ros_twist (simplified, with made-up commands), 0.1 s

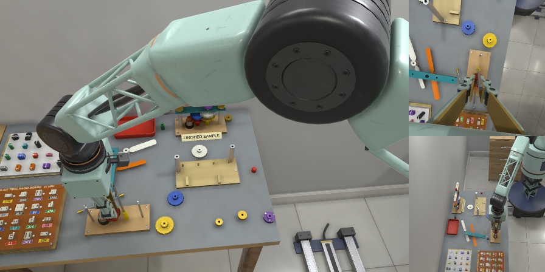R 565 -803 77, 0 0 -100, 51 86 0, 12. Base. Camera 600 -331 879, -37 -51 -78, -81 58 1

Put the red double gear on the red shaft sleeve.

twist: {linear: {x: 0.000, y: 0.000, z: 0.000}, angular: {x: 0.00, y: 0.00, z: 0.00}}
gripper: {position: 0.025}
cmd_vel: {linear: {x: 0.000, y: 0.000}, angular: {z: 0.00}}
